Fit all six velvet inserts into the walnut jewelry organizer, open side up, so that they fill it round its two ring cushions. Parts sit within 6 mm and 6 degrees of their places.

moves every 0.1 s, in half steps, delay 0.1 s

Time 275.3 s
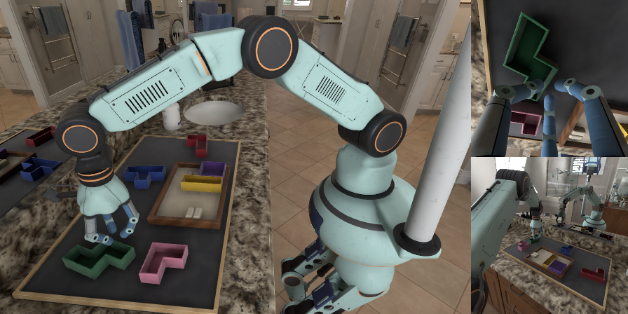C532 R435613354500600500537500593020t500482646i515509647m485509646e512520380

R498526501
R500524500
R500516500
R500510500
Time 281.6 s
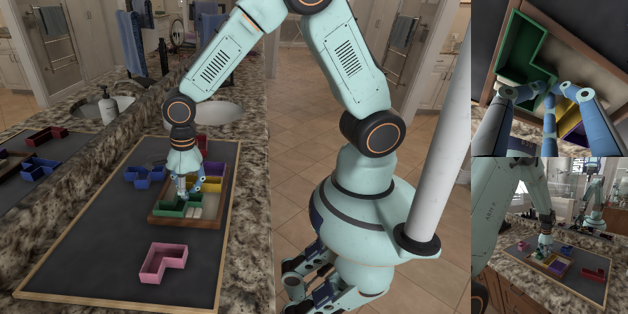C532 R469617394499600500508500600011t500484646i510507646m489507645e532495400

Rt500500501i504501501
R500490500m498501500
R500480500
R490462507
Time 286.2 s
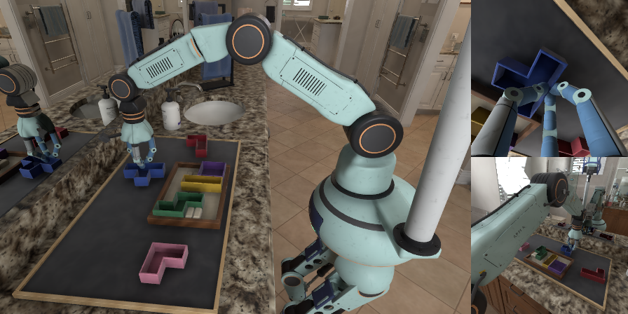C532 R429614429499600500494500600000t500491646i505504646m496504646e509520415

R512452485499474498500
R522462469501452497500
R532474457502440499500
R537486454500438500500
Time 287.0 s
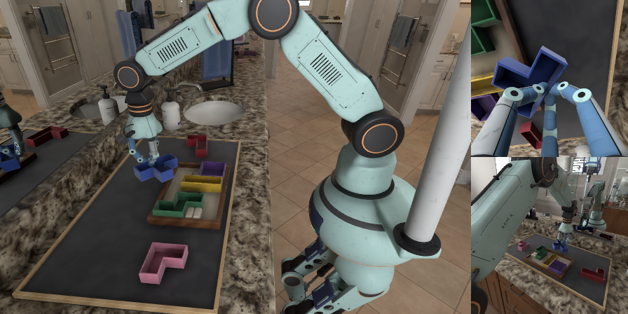C532 R442604412500600500424500565000t500491646i505504646m496504646e520505407

R537502452500440500500
R535502453500442500500
R531502460500448500500
R526504467499458498500
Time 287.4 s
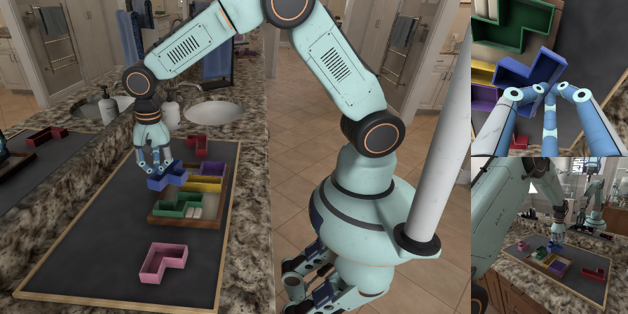C532 R449605402499600500404499527000t500491646i505504646m496504646e525500403

R516506478499470498500
R511510486500478500500
R505506493500488500500
hold
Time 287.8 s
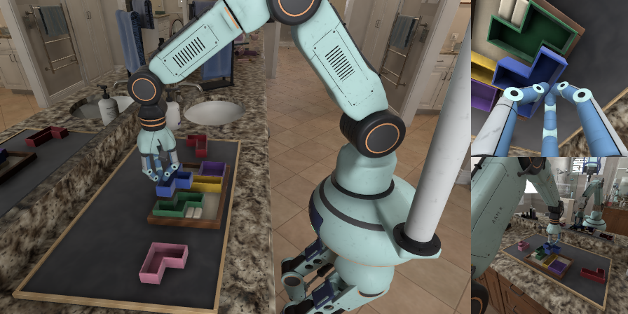C532 R452607398500600500400500510000t500491646i505504646m496504646e526499401

hold
hold
R498504501502502499500
R499508503504504498500
R498512501
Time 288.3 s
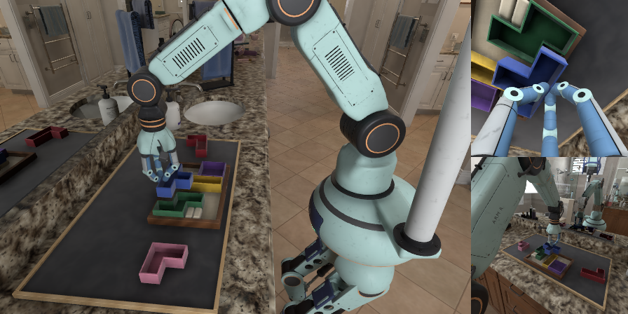C532 R452607398500600501401500510000t500491646i505504646m496504646e526500401

R498512501
R500510500
R500510500
R500510500
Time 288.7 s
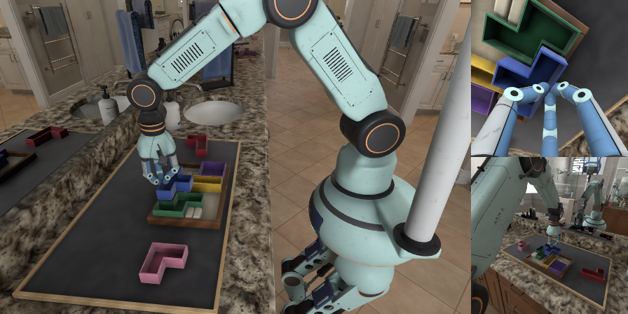C532 R451610398501600502401501511000t500491646i505504646m496504646e525501401

R500510500
R500512500
R500512500
R500510500
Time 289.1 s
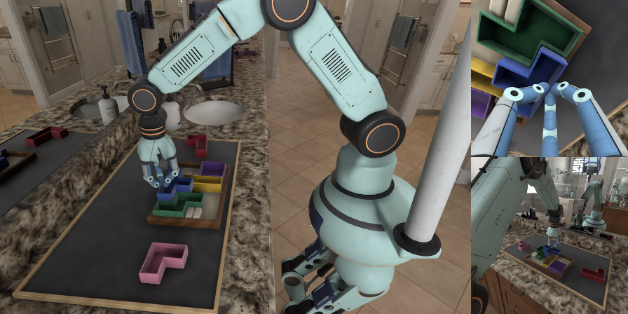C532 R451612398501600502401501511000t500491646i505504646m496504646e524502401

R500510500
R500510500
R500510500
R500510500
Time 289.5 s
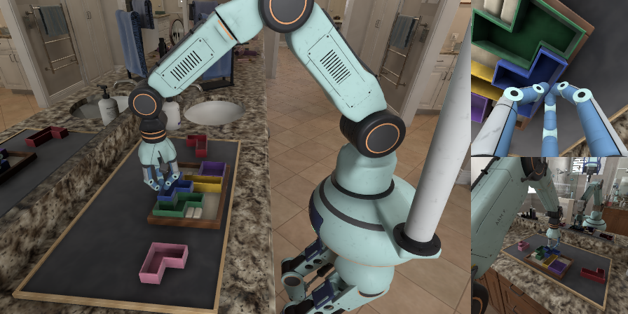C532 R451614398501600502401501511000t500491646i505504646m496504646e523503401

R500510500
R499508498
R499506498
hold
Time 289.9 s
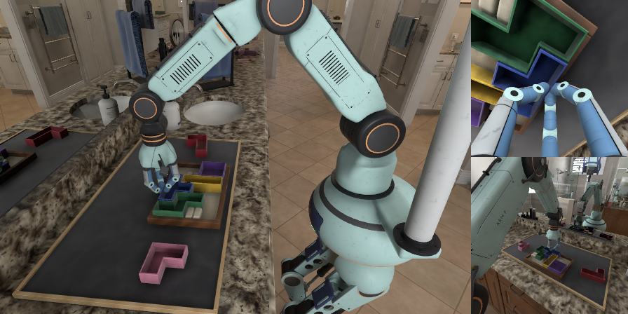C532 R451616398501600502401501511000t500491646i505504646m496504646e522504401

hold
Rt500528480i468481469m532480468
Rt500514492i483490487m518489487
Rt500499500i500500501m500500501
Rt500498500i502501500m498501500
Rt500496500i503502500m496502500
Rt500492499i507504499m492504499
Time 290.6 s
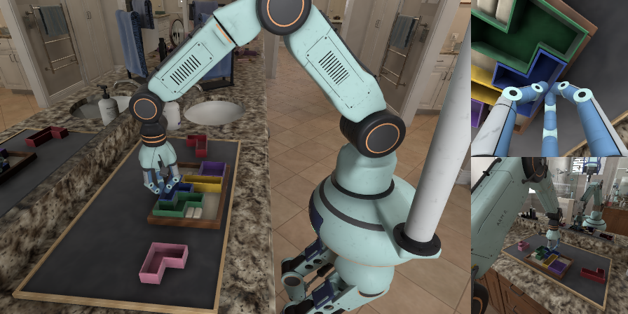C532 R451617398501600502401501511002t500489647i507505647m494505647e522504401

Rt500492500i507503500m492504500
Rt500496500i506503500
Rm496501501
R500494500
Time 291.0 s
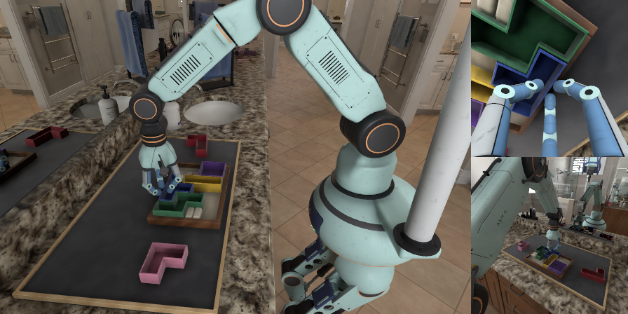C532 R451617398501600502401501511018t500481646i514508646m487509646e522504401

R500484500
R502468490m499500500
R503452471
R505456439
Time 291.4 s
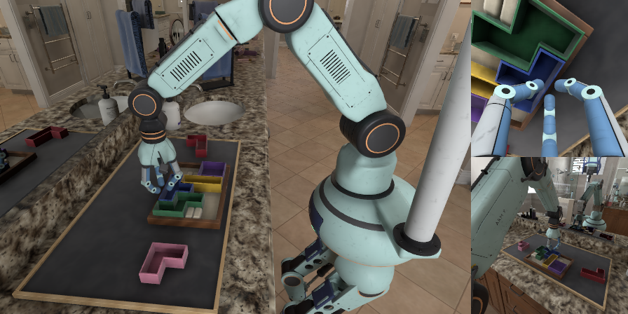C532 R451611397501600502401500511019t500482646i515509646m485509647e525501400

R508474404
R509490384498498501500
R509496377
R509500381
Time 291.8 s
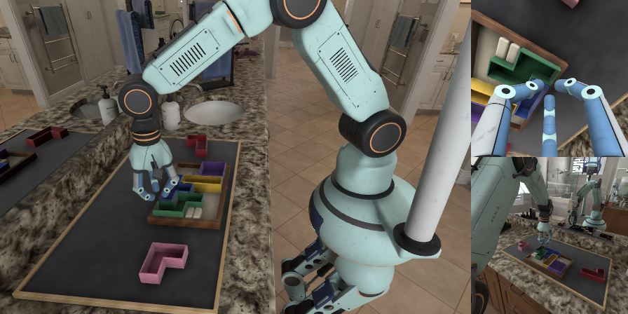C532 R453606375500600502401500510019t500482646i515509646m485509647e526501390

R509502385
R509508397497500499500
R508512413
R504518437
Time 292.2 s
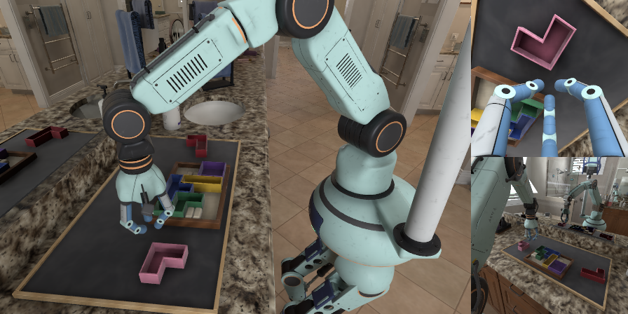C532 R454607353500600501401500510019t500482646i515509646m485509647e525504382

R503522465498498501500
R502518486
R500508496
hold
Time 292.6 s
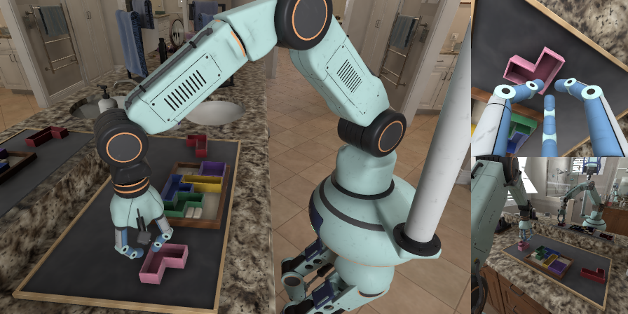C532 R455611344500600501400500510019t500482646i515509646m485509647e523507377

hold
R501502502
R498510505
R493520508
R494526505
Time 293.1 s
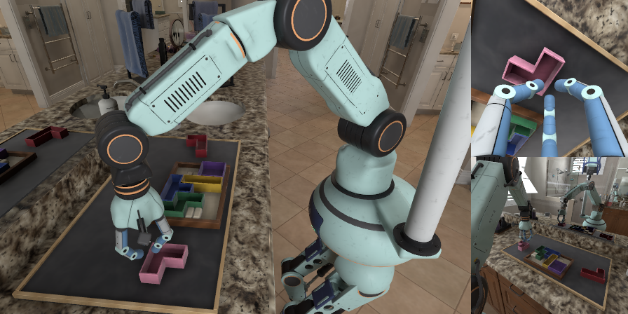C532 R455612344500600500400500510019t500482646i515509646m485509647e523507377

R496526502498500501500
R501520502
R501512502
R500506500
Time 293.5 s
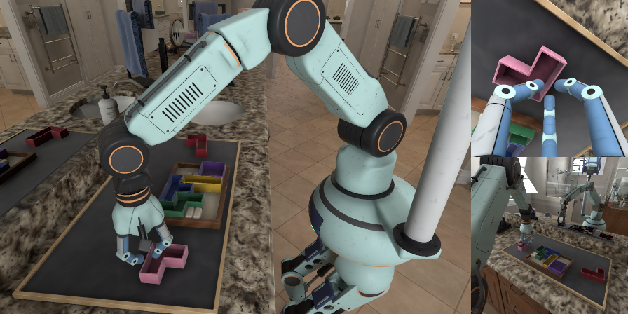C532 R454617345500600500400500509019t500482646i515509646m485509647e521510377

hold
hold
hold
Rt500505500i497498500m504497500
hold
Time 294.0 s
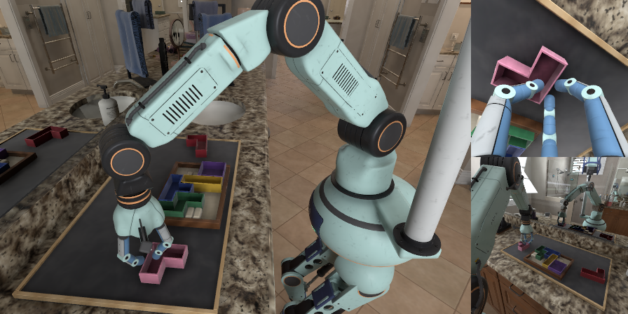C532 R454618345500600500400500510019t500482646i515509646m485509647e521510377

Ri497498500m505497500
Rt500505500i496498500m505498500
Ri496498500m505498500
Rt500504500i496498500m505497500
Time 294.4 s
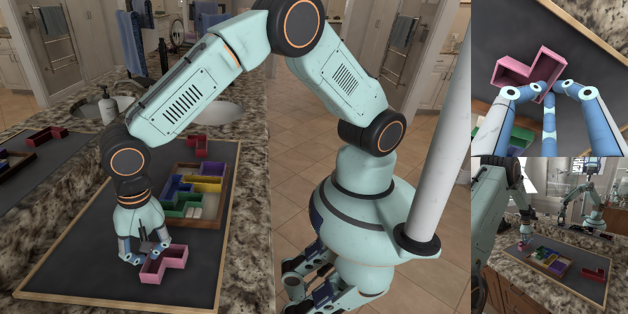C532 R454618345500600500400500510008t500488647i511507646m490506647e521510377

Rt500499500i496497500m501499499
Rt500499500i496497500
Ri496497500m499500499
Rt500501500m500499500
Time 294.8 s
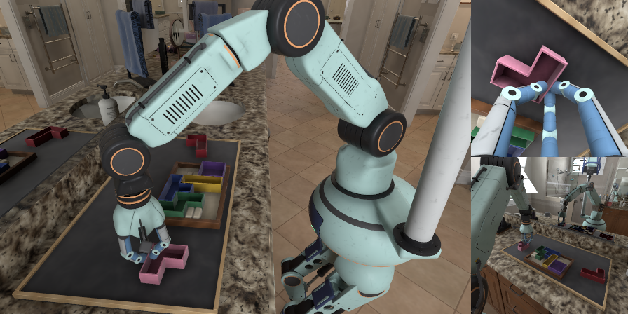C532 R454618345500600500400500510005t500488647i508505647m492505646e521510377

Rt500513493i486491490m515491491
Rt500524485i474484477m528484478
Rt500530478i467480465m535480466
Rm533481467
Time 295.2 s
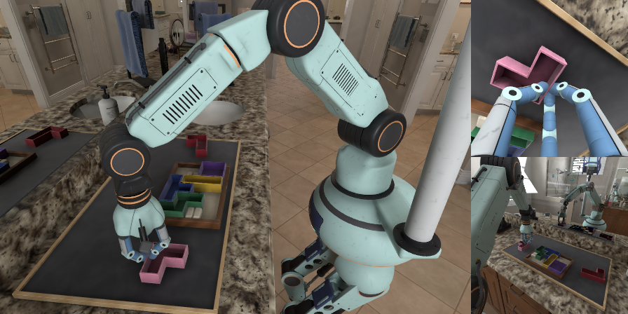C532 R454618345500600500400500510000t500490646i505503646m495503645e521510377

R500494500t500528480i468481467m532481468
R500482500
R501466502
R500448504
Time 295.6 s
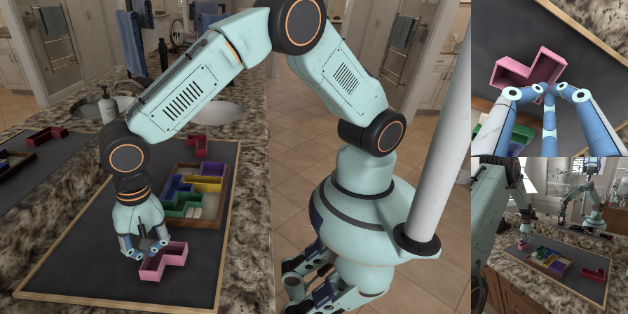C532 R454614345500600500400500510000t500491645i504503645m495503645e522508378

R498444532
R499458579
R499474613
R500488625
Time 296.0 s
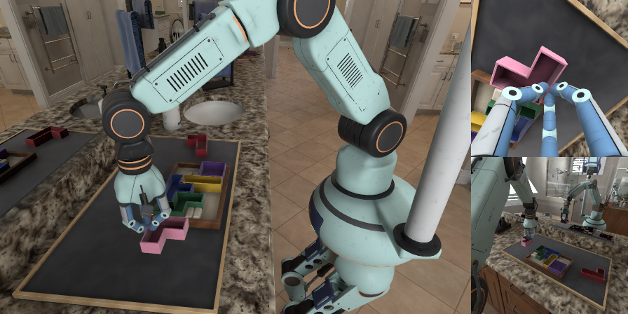C532 R454605360500600499400500510000t500491645i504503645m495503645e527501386

R500498628502500499500
R499500626
R499500626
R500500628
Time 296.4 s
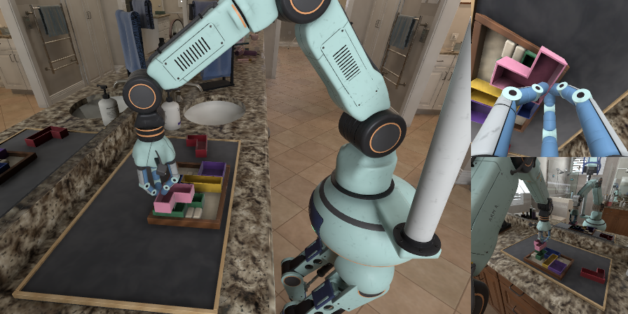C532 R454604388500600499400500510000t500491645i504503645m495503645e529498398

R500500625
R500500623
R499500613
R499502597
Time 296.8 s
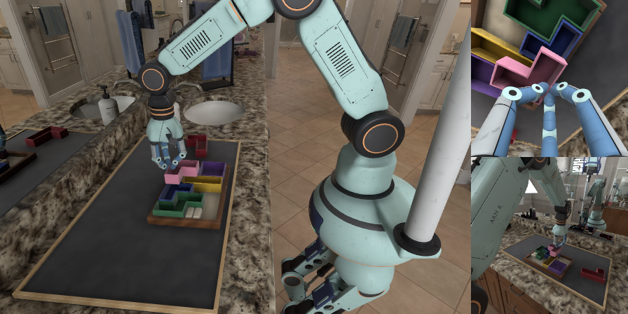C532 R455604415500600499400500510000t500491645i504503645m495503645e529497408

R499506574
R500510549
R500508527
R499504512
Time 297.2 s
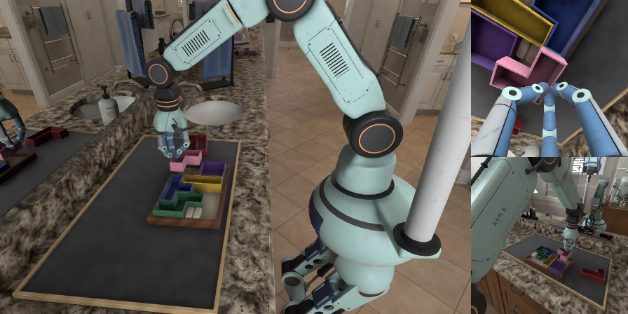C532 R455606427500600499400500510000t500491645i504503645m495503645e528499412

hold
hold
R499500498502500499500
hold
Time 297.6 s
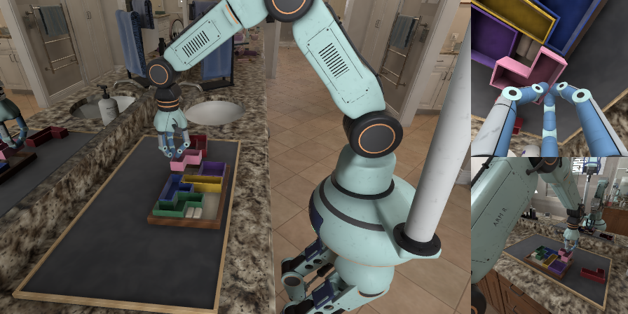C532 R455606428500600500400500510000t500491645i504503645m495503645e528499413

hold
R501502502
R499506503498500501500
R497510504
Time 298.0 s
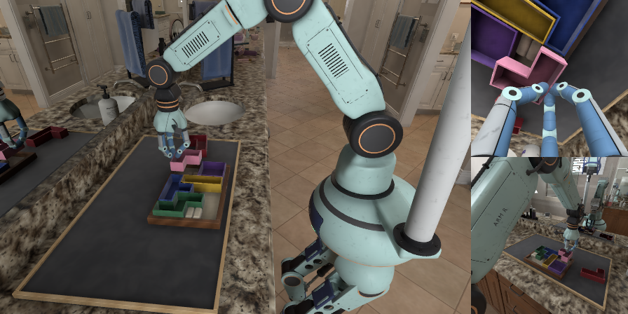C532 R455607428500600500400500510000t500491645i504503645m495503645e528499413

R498510501498500501500
R500510500
R500512500
R500512500
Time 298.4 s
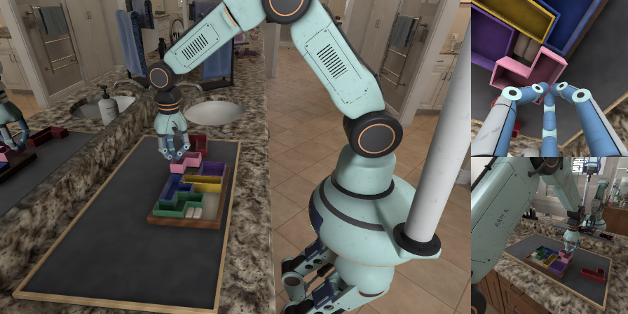C532 R454609428500600499400500510000t500491645i504503645m495503645e527500413

R500510500
R500510500
R500510500
R500510500
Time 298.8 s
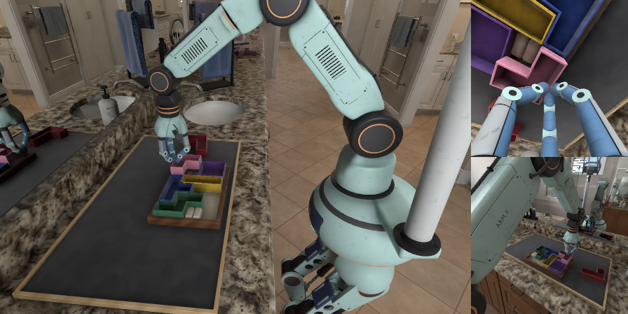C532 R454611428500600499400500510000t500491645i504503645m495503645e526501414

R500512500
R500512500
R499510498
R499510498
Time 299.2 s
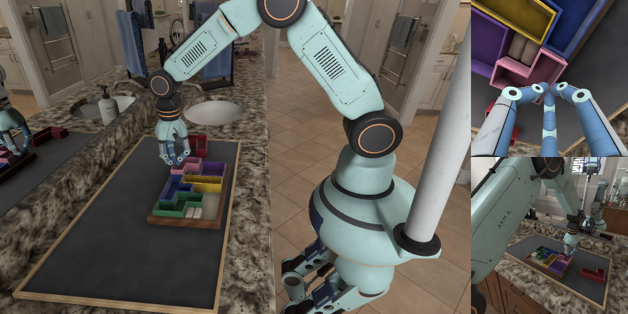C532 R454614428500600499400500510000t500491645i504503645m495503645e524502414

R502510499
R502510499
R500508500
R500506500
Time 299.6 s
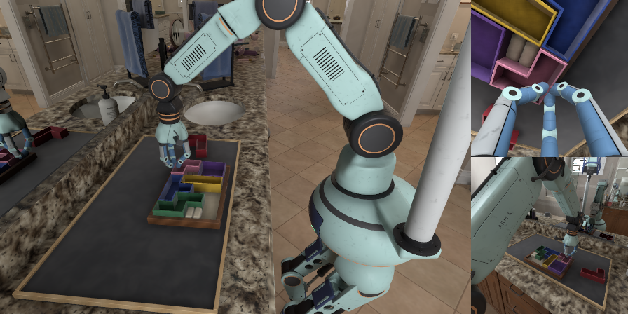C532 R454616428500600499400500510000t500491645i504503645m495503645e524503414

hold
hold
Rt500527482i469482469m531482470
Rt500514493i483490488m517490488
Rt500499500i500500501m500500501
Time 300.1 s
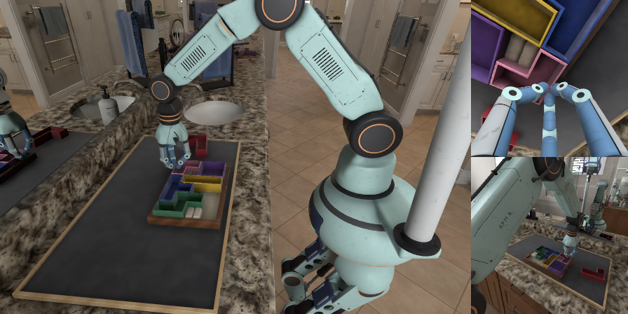C532 R454617428500600499400500510000t500491645i504503645m495503645e523503414

Rt500498500i502501500m498501500
Rt500496499i503502499m497502499
Rt500494499i508504499m493504499
Rt500492500i508504500m493504501
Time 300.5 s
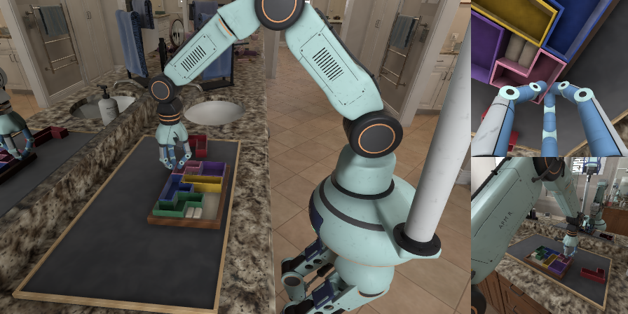C532 R454617428500600499400500510007t500485645i508505645m491505645e523503414

Rt500496501
Rt500500501i504502501m496502501
R500494500
R500482500500498500500t500501500
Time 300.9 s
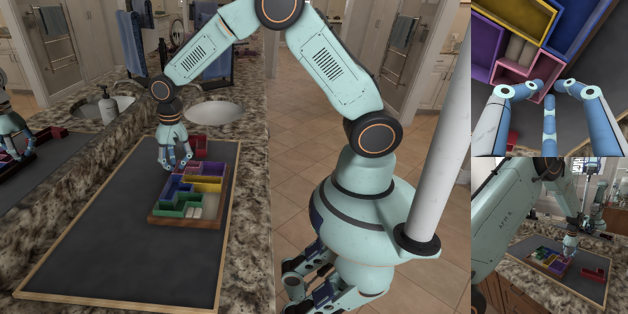C532 R454616428500600499400500510019t500482646i515509646m485509646e524503414

R507464514
R519448538500496500500
R532456569500492500500
R548478599502490499500
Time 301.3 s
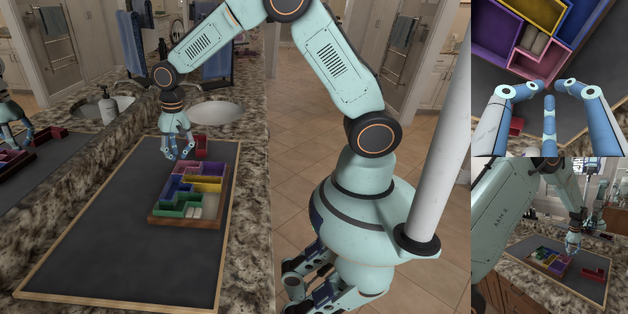C532 R458607436499600499400499506019t500482646i515509646m485509646e529498416

R554492616502490499500
R557498617502490499500
R551504606502490499500
R544512592502492499500
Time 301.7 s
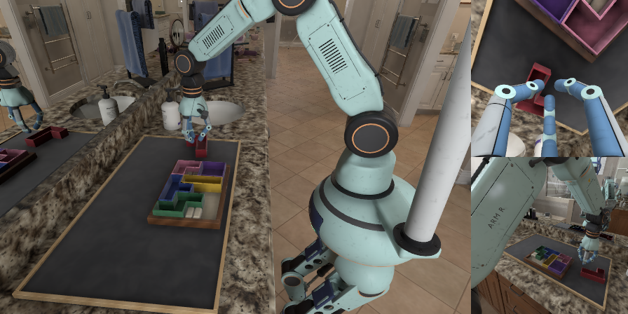C532 R471606461499600499400499498019t500482646i515509646m485509646e535496426

R531520565502494499500
R520524539502496499500
R509520518
hold
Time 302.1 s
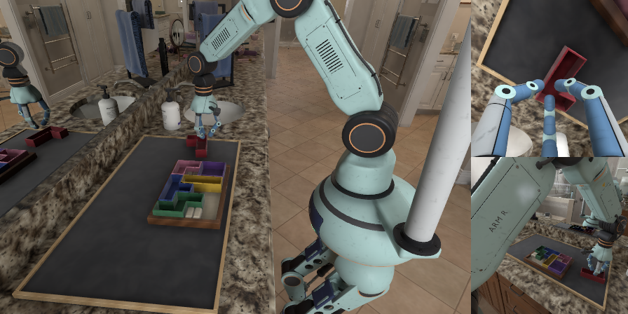C532 R476611471500600500400500495019t500482646i515509646m485509646e534498430

hold
R500500500
R500510500500498500500
R497520499
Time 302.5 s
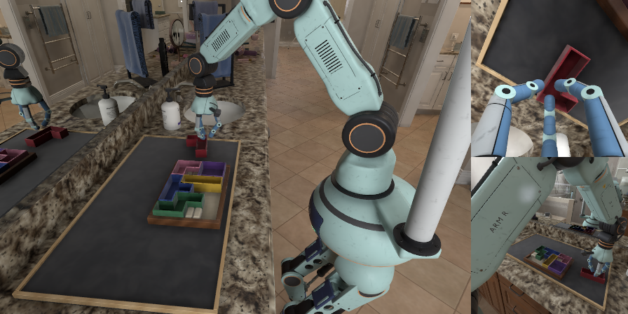C532 R476612471500600500400500494019t500482646i515509646m485509646e534499431

R497526499
R500526500
R500520500
R500512500
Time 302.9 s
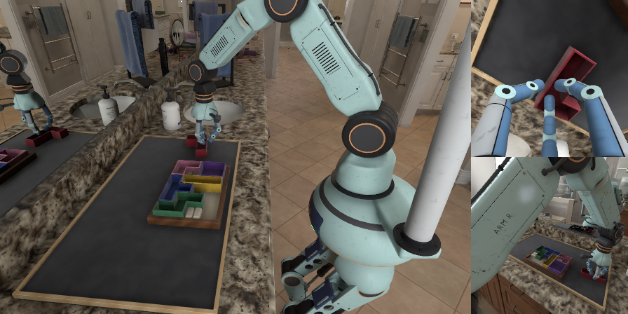C532 R476617471500600500400500494019t500482646i515509646m485509646e532500432

R500506500
hold
hold
Rt500504500i496498500m504498500
hold
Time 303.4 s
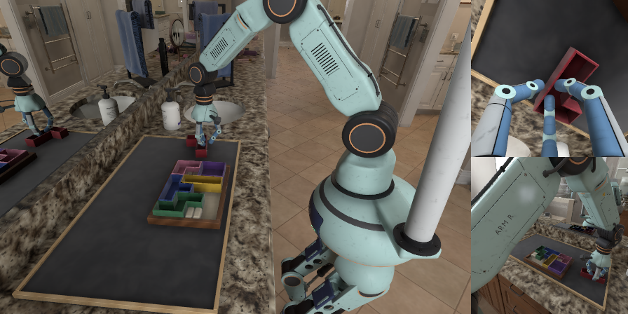C532 R475618471500600500400500494018t500483646i515509647m485509646e532501432

Rt500504500i496498500
Rt500504500i496497500m504498500
Rt500504500i496497500m504498500
Rt500504500i496497500m504498500
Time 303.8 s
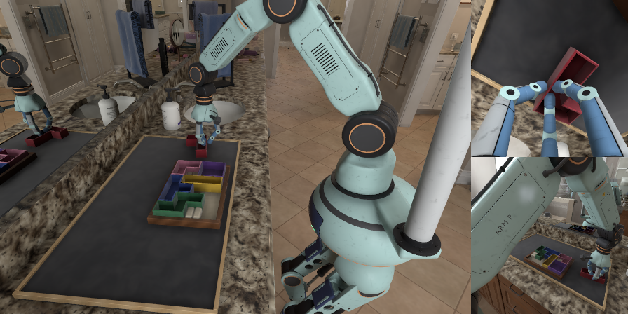C532 R475618471500600500400500494007t500488646i510506647m490506646e532501432

Rt500501500i497498500m504497500
Rt500499500i500500499m504497500
Rm504497500
Rt500506497i493495496m506496496
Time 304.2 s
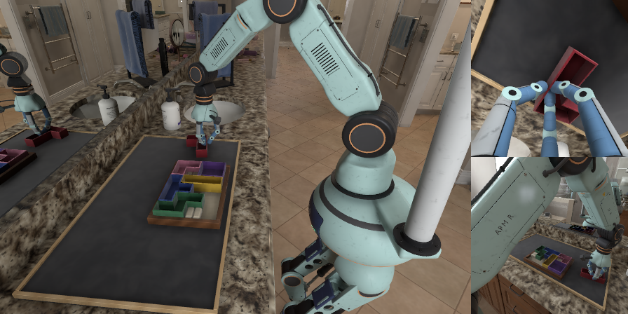C532 R475618471500600500400500494004t500487647i509505646m493505647e532501432

Rt500518490i478487485m520488484
Rt500528482i467481472m530482471
R500498500t500530479i466480467m533481466
R500490500m532481467
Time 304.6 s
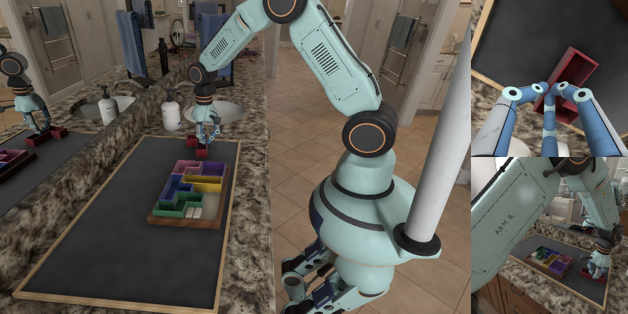C532 R476618471500600500400500494000t500491646i505503645m495503645e532501432

R500476500t500528480
R501456497
R504442485
R511450443500504500500
